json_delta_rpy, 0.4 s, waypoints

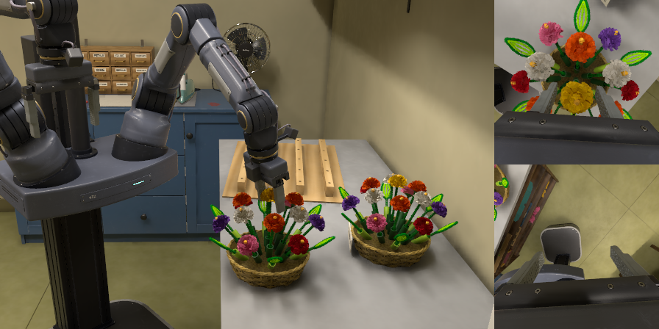R 389 -217 1204, 0 0 -100, 0 -100 0, 110. L 582 170 984, 4 21 -98, 98 -18 0, 62. Base. Camera 1312 -613 1512, -67 64 -38, 69 73 2

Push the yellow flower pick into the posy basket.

{"right": {"position": {"x": 0.0, "y": -0.1, "z": 0.0}}, "left": {"position": {"x": -20.1, "y": -7.1, "z": 68.9}, "rotation": {"roll": -1.1, "pitch": 0.1, "yaw": 0.0}}}
